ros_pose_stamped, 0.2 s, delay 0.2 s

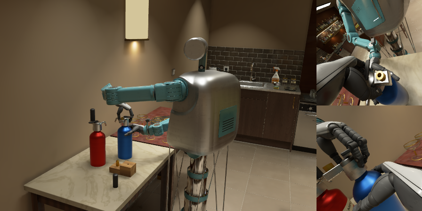R 458 188 1034, 39 89 -24, 91 -40 1, 90, tips 16 -7 124, 23 98 126, 5 98 126. L 457 179 1111, 1 1 -100, 49 87 1, 44, tips 21 -15 124, 23 -76 125, 5 -73 125. Base. Camera -866 1311 1668, 65 -71 -25, -73 -68 3
right_pose: {position: {x: 0.4585, y: 0.1883, z: 1.0337}, orientation: {x: -0.658, y: -0.432, z: -0.519, w: 0.334}}
right_gripper: {position: 0.0901}
right_thumb: {thumb_x: 0.0163, thumb_y: -0.0071, thumb_z: 0.1240}
right_index: {index_x: 0.0226, index_y: 0.0984, index_z: 0.1257}
right_middle: {middle_x: 0.0045, middle_y: 0.0977, middle_z: 0.1255}
left_pose: {position: {x: 0.4568, y: 0.1793, z: 1.1105}, orientation: {x: 0.254, y: 0.967, z: 0.006, w: 0.003}}
left_gripper: {position: 0.0441}
left_thumb: {thumb_x: 0.0206, thumb_y: -0.0152, thumb_z: 0.1243}
left_index: {index_x: 0.0231, index_y: -0.0756, index_z: 0.1254}
left_middle: {middle_x: 0.0045, middle_y: -0.0729, middle_z: 0.1249}
base: {forward: 0.0000, left: 0.0000, turn_left: 0.000}

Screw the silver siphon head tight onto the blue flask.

right_pose: {position: {x: 0.4602, y: 0.1895, z: 1.0286}, orientation: {x: -0.659, y: -0.433, z: -0.514, w: 0.338}}
right_gripper: {position: 0.0755}
right_thumb: {thumb_x: 0.0163, thumb_y: 0.0320, thumb_z: 0.1259}
right_index: {index_x: 0.0200, index_y: 0.0712, index_z: 0.1275}
right_middle: {middle_x: 0.0049, middle_y: 0.0805, middle_z: 0.1250}
left_pose: {position: {x: 0.4570, y: 0.1816, z: 1.1045}, orientation: {x: 0.484, y: 0.875, z: 0.005, w: -0.001}}
left_gripper: {position: 0.0278}
left_thumb: {thumb_x: 0.0147, thumb_y: -0.0562, thumb_z: 0.1102}
left_index: {index_x: 0.0217, index_y: -0.0536, index_z: 0.1203}
left_middle: {middle_x: 0.0061, middle_y: -0.0554, middle_z: 0.1187}
base: {forward: 0.0000, left: 0.0001, turn_left: 0.000}
